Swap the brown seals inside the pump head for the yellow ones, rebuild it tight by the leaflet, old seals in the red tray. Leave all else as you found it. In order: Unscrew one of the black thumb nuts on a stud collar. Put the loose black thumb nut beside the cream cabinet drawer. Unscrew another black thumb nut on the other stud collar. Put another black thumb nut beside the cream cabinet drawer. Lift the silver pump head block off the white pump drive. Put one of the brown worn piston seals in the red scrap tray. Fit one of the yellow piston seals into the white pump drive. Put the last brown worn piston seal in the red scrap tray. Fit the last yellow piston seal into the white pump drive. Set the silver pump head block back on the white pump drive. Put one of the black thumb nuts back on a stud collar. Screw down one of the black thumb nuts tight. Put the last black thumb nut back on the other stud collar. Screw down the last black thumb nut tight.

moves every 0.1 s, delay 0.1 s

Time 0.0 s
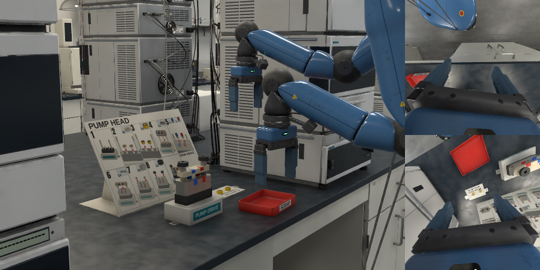C510 R536551664500600500423500436094e606517635 L546582562500600500423500436094e613548525

hold
B501501504
B502505515
B504509530
B506513543
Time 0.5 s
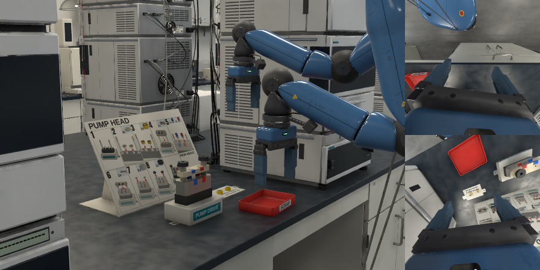C510 R531551661500600500425500433094e603517634 L545581559499600500426499433094e612548524

B508517554
B509520563
B509521569
B509521571
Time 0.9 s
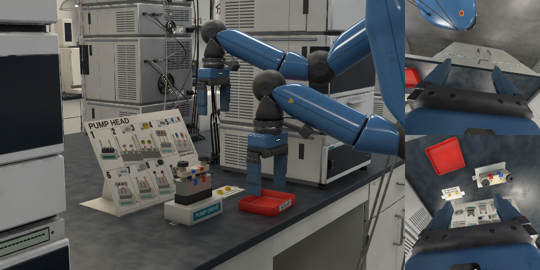C510 R510551641500600500436500423094e584517624 L538582542500600500436500423094e611548517

B509521570
B509520566
B508517558
B507514547
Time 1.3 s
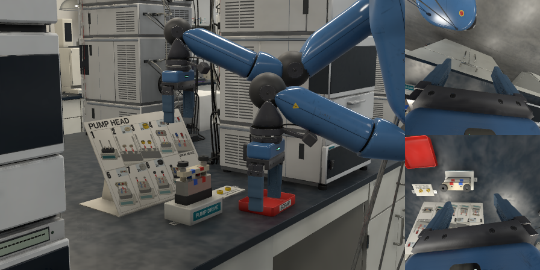C510 R483551603500600500456500410094e562517607 L534582514500600500456500410094e610548508

B505511535
B503506520
R502499502
hold
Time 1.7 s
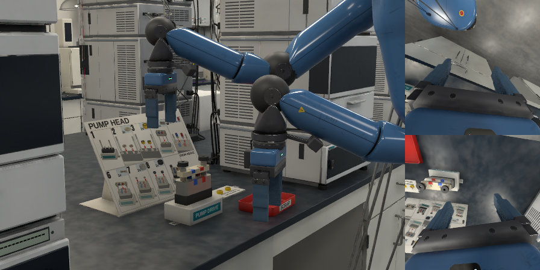C510 R475551587500600500464501407094e552517596 L534582503500600500464500407094e611548503

hold
hold
hold
hold
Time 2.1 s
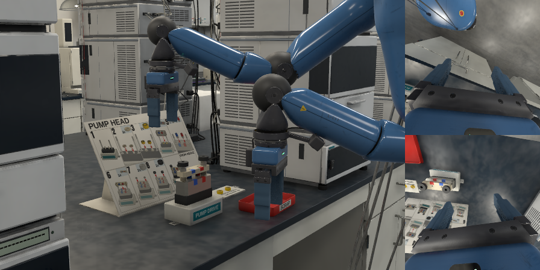C510 R476551589500600500464500407094e552517596 L535582504500600500464500407094e611548504

hold
hold
hold
hold
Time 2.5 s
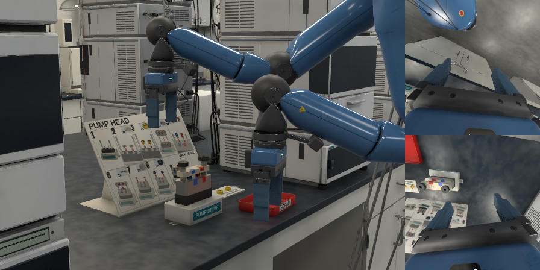C510 R476551588500600500464500407094e552517596 L534582503500600500464500407094e611548503

R501505503500511500500
R502512505500523500500
R504519507500535500500
R505523509500544500500
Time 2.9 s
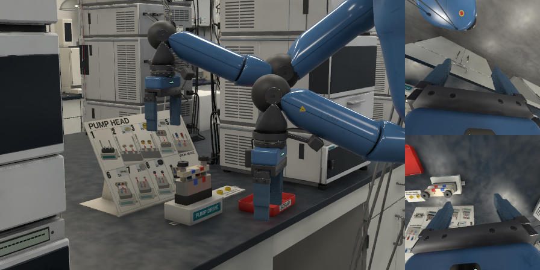C510 R477554589500600500448500414094e553518597 L534582503500600500464500407094e611548504

R506524511500548500500
R506524512500549500500
R506525512500549500500
R506525511500549500500
